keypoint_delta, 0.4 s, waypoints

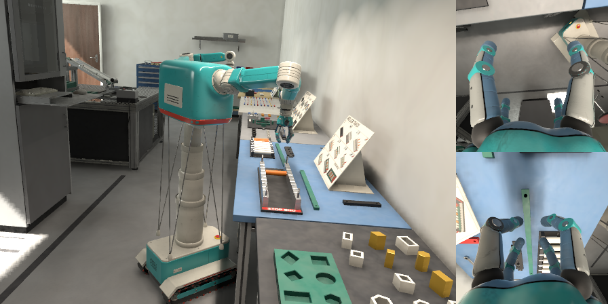R 307 430 1799, 1 100 0, -66 1 75, 42, tips 0 -28 123, 28 0 123, 0 27 123, -28 0 123. L 18 263 2503, 0 100 0, 59 0 -81, 126, tips 0 73 123, 73 0 123, 0 -73 123, -73 0 123. Base. Camera 559, 2 27 96, 100 -6 0

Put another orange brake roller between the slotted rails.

R490501647504500497498500504t500500500i500500500m500500500r500500500 L500500500
